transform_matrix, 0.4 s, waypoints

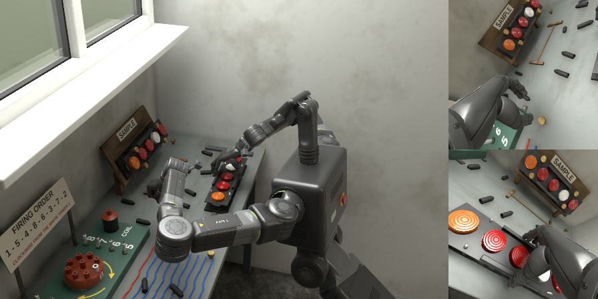R 431 -173 64, 0 2 -100, 97 24 1, 96, tips 14 -12 123, 21 98 126, 4 99 126, -12 99 122, -27 97 106. L 495 177 127, -1 1 -100, -92 40 1, 42, tips 15 -17 124, 24 -75 125, 7 -75 125, -10 -40 66, -21 -40 60. Base. Camera -294 1261 1132, 39 -77 -51, -88 -47 2
right matrix: -0.235 0.972 0.004 0.431 0.972 0.235 0.017 -0.173 0.016 0.008 -1.000 0.064; gripper: 0.096; thumb: 0.014 -0.012 0.123; index: 0.021 0.098 0.126; middle: 0.004 0.099 0.126; ring: -0.012 0.099 0.122; little: -0.027 0.097 0.106
left matrix: -0.399 -0.917 -0.008 0.495 -0.917 0.399 0.012 0.177 -0.007 0.012 -1.000 0.127; gripper: 0.042; thumb: 0.015 -0.017 0.124; index: 0.024 -0.075 0.125; middle: 0.007 -0.075 0.125; ring: -0.010 -0.040 0.066; little: -0.021 -0.040 0.060
base: 0.000 0.000 0.000

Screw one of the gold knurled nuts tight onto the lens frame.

right matrix: -0.145 0.989 0.003 0.433 0.989 0.145 0.017 -0.172 0.016 0.006 -1.000 0.120; thumb: 0.015 -0.015 0.121; index: 0.021 0.111 0.121; middle: 0.004 0.109 0.125; ring: -0.012 0.109 0.120; little: -0.028 0.107 0.101
left matrix: -0.307 -0.952 -0.011 0.476 -0.952 0.307 0.009 0.200 -0.006 0.013 -1.000 0.060; gripper: 0.035; thumb: 0.015 -0.022 0.124; index: 0.024 -0.073 0.125; middle: 0.007 -0.072 0.125; little: -0.021 -0.040 0.059
